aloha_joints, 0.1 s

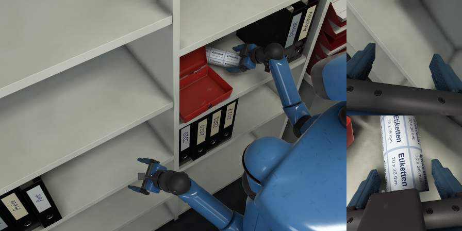R joints 5 25 106 18 -84 -46, 690 -198 941, 73 24 -64, 57 -73 37, 91. L joints 32 -11 136 9 -70 -163, 462 418 880, 77 31 -56, 57 -74 36, 94. Torso joints 552. Camera -241 708 2214, 51 -33 -79, -55 -84 -1
[0.561, -0.186, 2.373, 0.152, -1.225, -2.840, 1.00, 0.083, 0.434, 1.858, 0.309, -1.465, -0.808, 0.97, 0.552]

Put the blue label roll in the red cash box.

[0.561, -0.186, 2.373, 0.152, -1.226, -2.840, 1.00, 0.056, 0.466, 1.800, 0.297, -1.431, -0.791, 0.97, 0.552]
